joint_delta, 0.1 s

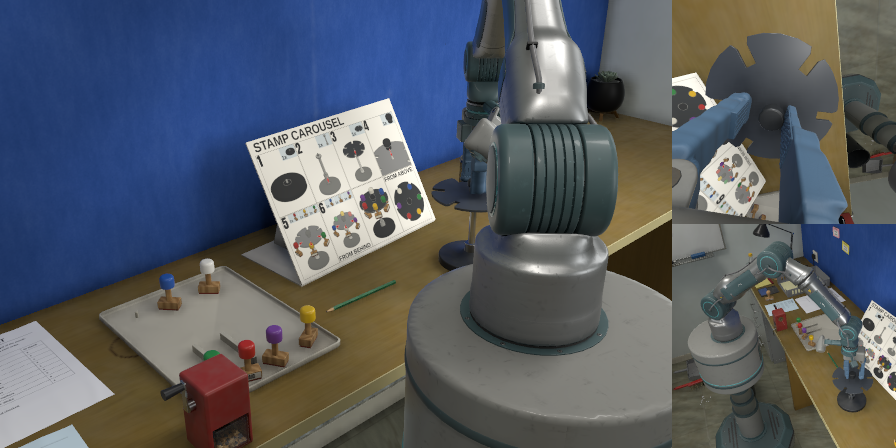R joints 40 49 89 0 43 -102, 503 -391 173, -1 1 -100, -89 46 1, 41. Torso joints 260. Base. Camera -465 636 755, 74 -52 -43, -58 -81 -1

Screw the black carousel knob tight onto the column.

R500501498499501505460 B500500500
